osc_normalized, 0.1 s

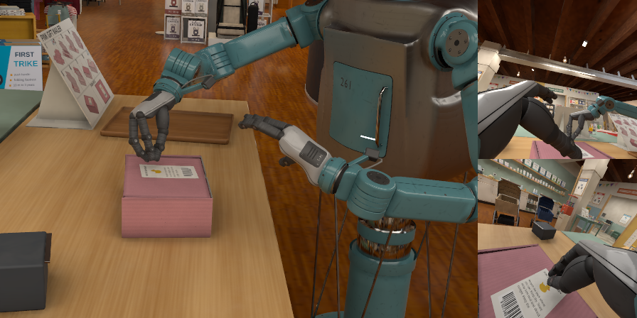R 640 -56 895, 11 39 -91, 97 14 17, 0, tips 15 37 124, 21 50 126, 4 51 125. L 508 156 968, 10 -97 -21, -69 9 -72, 96, tips 15 12 123, 21 -106 124, 4 -106 125. Base. Camera 1186 1111 1310, -52 -80 -31, -85 53 6

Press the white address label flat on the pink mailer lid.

[0.001, 0.002, -0.028, 0.000, 0.000, 0.000, 1.00, 0.001, 0.008, 0.000, 0.000, 0.000, 0.000, 0.000, 0.000, 0.000, 0.000, 0.000, 0.000, 0.000, 0.000, 0.000, -1.00, 0.000, 0.000, 0.000, 0.000, 0.000, 0.000, 0.000, 0.000, 0.000, 0.000, 0.000, 0.000]
